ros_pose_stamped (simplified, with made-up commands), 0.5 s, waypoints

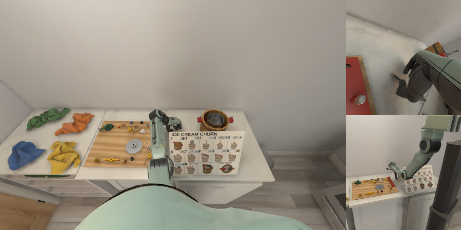R 627 -298 25, -19 -5 -98, 17 -99 1, 10, tips 22 36 129, 23 77 130, 8 53 90, -13 48 80. Base. Head -25 49. Camera 101 -34 872, 60 -28 -75, -43 -90 0
pose: {position: {x: 0.6275, y: -0.2979, z: 0.0250}, orientation: {x: 0.991, y: 0.085, z: -0.099, w: 0.015}}
gripper: {position: 0.0104}
thumb: {thumb_x: 0.0225, thumb_y: 0.0355, thumb_z: 0.1290}
index: {index_x: 0.0235, index_y: 0.0773, index_z: 0.1304}
middle: {middle_x: 0.0083, middle_y: 0.0528, middle_z: 0.0899}
ring: {ring_x: -0.0134, ring_y: 0.0482, ring_z: 0.0795}
base: {forward: 0.0000, left: 0.0000, turn_left: 0.000}
head: {pan: -0.443, tilt: 0.849}

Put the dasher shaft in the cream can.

pose: {position: {x: 0.6274, y: -0.2980, z: -0.0011}, orientation: {x: 0.991, y: 0.085, z: -0.098, w: 0.015}}
gripper: {position: 0.0099}
thumb: {thumb_x: 0.0222, thumb_y: 0.0355, thumb_z: 0.1297}
index: {index_x: 0.0232, index_y: 0.0773, index_z: 0.1310}
middle: {middle_x: 0.0083, middle_y: 0.0529, middle_z: 0.0901}
ring: {ring_x: -0.0135, ring_y: 0.0488, ring_z: 0.0787}
head: {pan: -0.442, tilt: 0.849}
